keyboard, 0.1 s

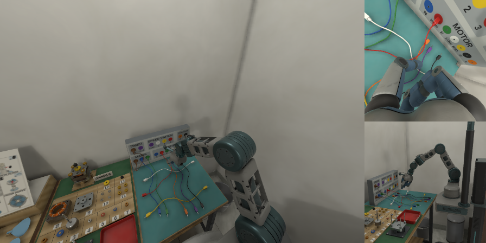R -42 650 576, -20 88 43, 91 0 42, 21, tips 0 -22 158, -23 0 94, 0 18 157, 17 0 122. Base. Camera 760, 0 51 86, 100 0 0

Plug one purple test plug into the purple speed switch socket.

> a3 f2 w7 i1 j1
